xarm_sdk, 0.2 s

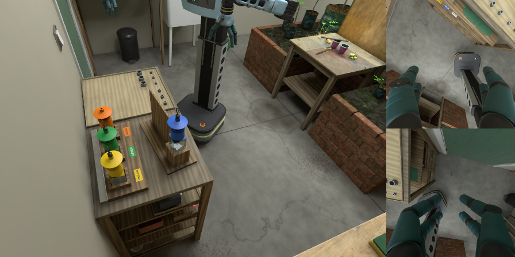R 369 -502 1106, 0 0 -100, -38 -92 0, 32, tips 19 -24 131, 19 24 131, -19 24 131, -19 -24 131. L 340 275 1154, 0 0 -100, 0 -100 0, 112, tips 19 66 131, 19 -66 131, -19 -66 131, -19 66 131. Base. Camera 1389 743 1708, -59 -33 -74, -54 84 5
right.set_servo_cartesian([369.0, -501.6, 1105.6, -179.9, 0.0, -22.6])
right.set_gripper_position(240)
right.move_thumb(18.6, -23.9, 131.1)
right.move_index(18.6, 23.8, 130.8)
right.move_middle(-18.6, 24.2, 131.0)
right.move_ring(-18.6, -24.1, 131.0)
left.set_servo_cartesian([339.9, 275.3, 1153.5, -179.8, 0.0, 0.0])
left.set_gripper_position(850)
left.move_thumb(18.6, 66.1, 131.0)
left.move_index(18.6, -66.1, 131.0)
left.move_middle(-18.6, -66.1, 131.0)
left.move_ring(-18.6, 66.1, 131.0)
base.move(0.0, 0.0, 0.0)

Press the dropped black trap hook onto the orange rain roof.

right.set_servo_cartesian([370.1, -500.2, 1105.9, -180.0, 0.0, -22.6])
right.move_thumb(18.6, -23.9, 131.0)
right.move_index(18.6, 23.9, 130.8)
right.move_middle(-18.6, 24.3, 130.9)
right.move_ring(-18.6, -23.3, 130.8)
left.set_servo_cartesian([341.0, 276.8, 1152.8, -179.9, 0.1, 0.0])
base.move(-11.7, -12.9, 0.0)
